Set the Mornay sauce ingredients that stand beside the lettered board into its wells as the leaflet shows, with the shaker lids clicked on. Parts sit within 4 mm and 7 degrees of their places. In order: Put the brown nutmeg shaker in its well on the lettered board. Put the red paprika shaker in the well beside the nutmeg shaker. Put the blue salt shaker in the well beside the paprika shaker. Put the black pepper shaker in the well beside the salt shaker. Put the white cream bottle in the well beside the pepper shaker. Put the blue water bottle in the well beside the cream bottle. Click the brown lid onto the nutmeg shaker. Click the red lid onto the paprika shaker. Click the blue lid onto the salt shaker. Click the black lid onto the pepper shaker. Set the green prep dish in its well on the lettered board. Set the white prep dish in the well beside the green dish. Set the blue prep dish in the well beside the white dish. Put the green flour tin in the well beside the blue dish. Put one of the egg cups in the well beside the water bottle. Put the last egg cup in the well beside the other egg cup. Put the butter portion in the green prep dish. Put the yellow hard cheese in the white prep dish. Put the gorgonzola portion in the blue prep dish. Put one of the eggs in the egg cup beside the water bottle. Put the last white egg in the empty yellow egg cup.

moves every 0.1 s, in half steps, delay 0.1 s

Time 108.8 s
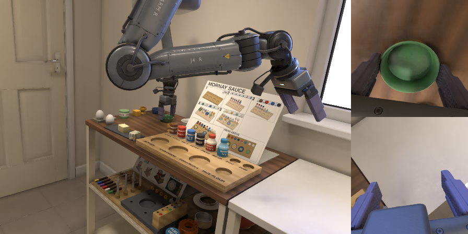C516 R594541429561579509525491404094e475516403 L497608621500600500567500574083e480465618

hold
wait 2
L500488500
L498476498
L494476494
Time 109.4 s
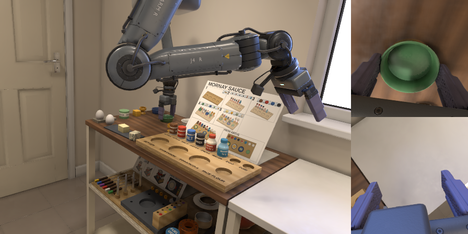C516 R594541429561579509525491404094e475516403 L497606621500600500567500574083e479462619

L487482481
L470482454
L456478428
L452480413
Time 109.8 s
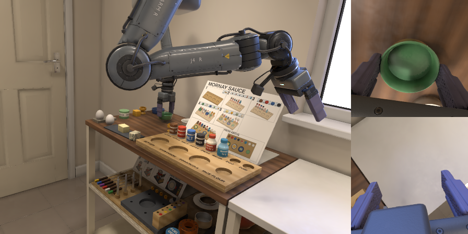C516 R594541429561579509525491404094e475516403 L492602614500600500567500574083e475458619

L459484410
L467486406
L473488404
L479490401
